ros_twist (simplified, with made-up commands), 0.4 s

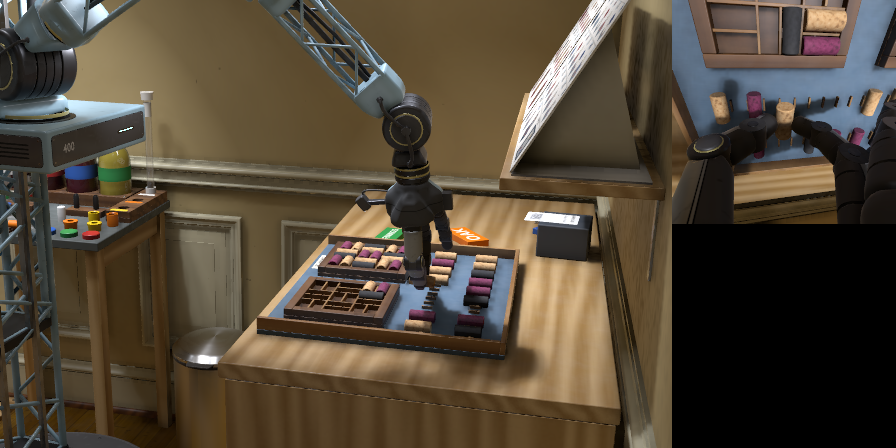R 841 10 90, 9 15 -98, -6 99 15, 15, tips 0 -20 176, 30 113 167, 0 19 178, -30 113 166. Camera 1170 -1504 616, -30 91 -27, 95 31 1

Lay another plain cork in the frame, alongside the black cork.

twist: {linear: {x: -0.189, y: -0.044, z: -0.025}, angular: {x: 0.10, y: 0.14, z: 0.00}}
gripper: {position: 0.000}
thumb: {thumb_x: 0.000, thumb_y: 0.000, thumb_z: 0.000}
index: {index_x: 0.000, index_y: 0.000, index_z: 0.000}
middle: {middle_x: 0.000, middle_y: 0.000, middle_z: 0.000}
ring: {ring_x: 0.000, ring_y: -0.003, ring_z: 0.001}
